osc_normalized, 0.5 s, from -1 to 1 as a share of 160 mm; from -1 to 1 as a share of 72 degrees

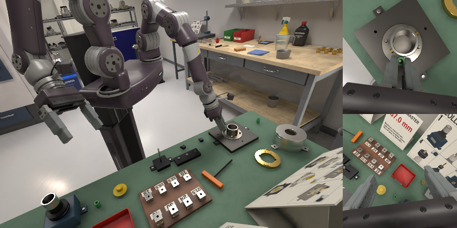R 124 -432 1174, 63 -27 -73, 2 -93 36, 94. L 466 -17 903, 41 1 -91, 0 -100 -1, 15. Base. Camera 475 -687 1420, -31 78 -54, 95 29 -12

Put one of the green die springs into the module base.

[0.000, 0.000, 0.000, 0.000, 0.000, 0.000, -1.00, -0.001, 0.002, -0.076, 0.000, 0.000, 0.000, 0.83, 0.000, 0.000, 0.000]
